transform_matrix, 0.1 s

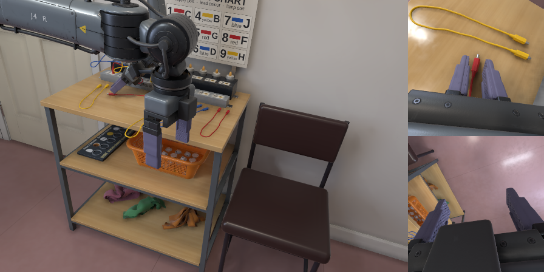R 524 -105 233, 0 0 -100, 0 -100 0, 94. L -59 390 35, -61 -38 -70, -53 85 -1, 23. Base. Camera 779 -523 564, -34 78 -52, 89 45 9
right matrix: 1.000 0.000 0.000 0.524 0.000 -1.000 -0.002 -0.105 0.000 0.002 -1.000 0.233; gripper: 0.094
left matrix: -0.596 -0.525 -0.608 -0.059 -0.362 0.851 -0.380 0.390 0.717 -0.006 -0.697 0.035; gripper: 0.023
base: 0.000 0.000 0.000

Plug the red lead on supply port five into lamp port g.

right matrix: 1.000 0.000 0.000 0.524 0.000 -1.000 -0.001 -0.105 0.000 0.001 -1.000 0.233
left matrix: -0.599 -0.523 -0.607 -0.062 -0.364 0.852 -0.375 0.389 0.713 -0.004 -0.701 0.021
